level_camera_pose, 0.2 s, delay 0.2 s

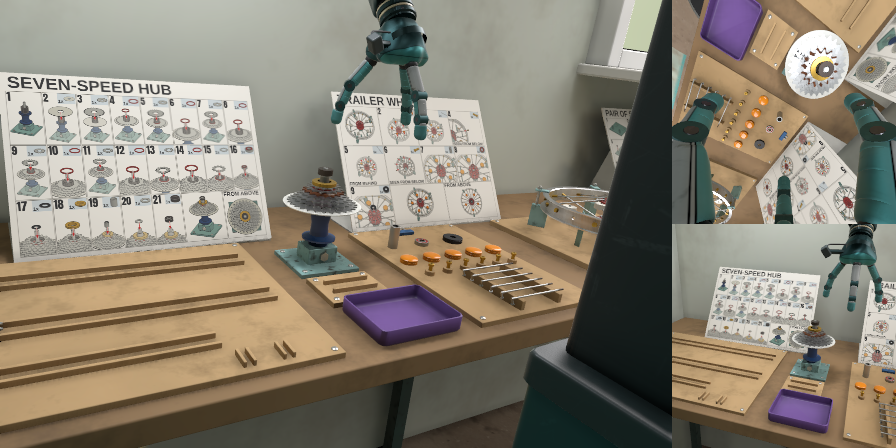R 100 123 931, 0 100 0, -53 0 85, 148, tips 0 -84 153, 73 42 153, -73 42 153. Base. Camera 367, 4 32 95, 99 -11 0
R525531483500600500447500585148t500500500i500500500m500500500 B500500500

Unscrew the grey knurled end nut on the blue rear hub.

R524532485500600503452497588148t500502500i498499500m502499500
